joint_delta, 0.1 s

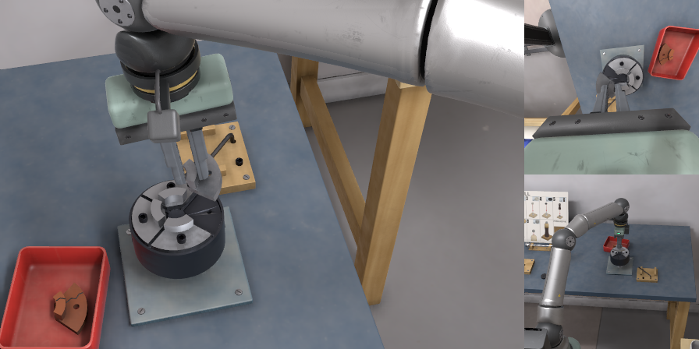R joints 4 43 -40 64 25 88 52, 583 -251 174, -10 6 -99, 99 -3 -10, 13. Torso joints 469. Camera 638 256 768, -16 -62 -77, -97 24 1

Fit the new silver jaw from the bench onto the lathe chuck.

R497510507529503463490495
